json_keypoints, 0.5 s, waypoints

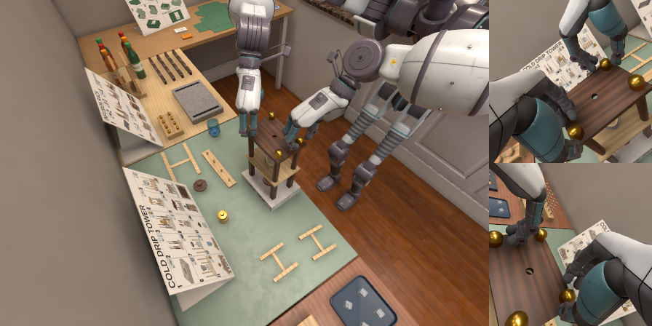R 760 -105 332, 0 -1 -100, 75 66 -1, 32, tips 21 32 153, 34 84 155, 9 85 155. L 674 30 332, 0 -1 -100, -99 16 0, 32, tips 21 -32 153, 34 -85 154, 9 -84 154. Base. Camera 1063 317 861, -31 -49 -82, -81 58 -4
{"right": {"points": [759.1, -103.2, 452.1, 739.9, -122.1, 332.2, 779.1, -87.7, 331.9], "thumb": [21.0, 31.8, 153.3], "index": [33.6, 83.9, 154.9], "middle": [9.5, 84.7, 154.6]}, "left": {"points": [674.2, 31.7, 452.0, 648.0, 34.5, 332.1, 699.6, 26.4, 332.0], "thumb": [21.5, -31.8, 152.7], "index": [33.7, -84.7, 154.3], "middle": [9.0, -84.1, 154.3]}, "base": [0.0, 0.0, 0.000]}

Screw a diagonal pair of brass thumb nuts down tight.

{"right": {"points": [759.1, -105.7, 450.7, 757.4, -131.8, 330.7, 762.1, -79.6, 330.7], "thumb": [21.1, 30.8, 153.3], "index": [33.6, 84.0, 154.9], "middle": [9.5, 84.3, 154.5]}, "left": {"points": [672.9, 28.9, 452.0, 651.5, 14.1, 332.0, 694.7, 44.2, 332.1], "thumb": [21.6, -31.6, 152.8], "index": [33.6, -84.5, 154.3], "middle": [8.8, -84.1, 154.3]}, "base": [-0.2, -0.1, 0.000]}
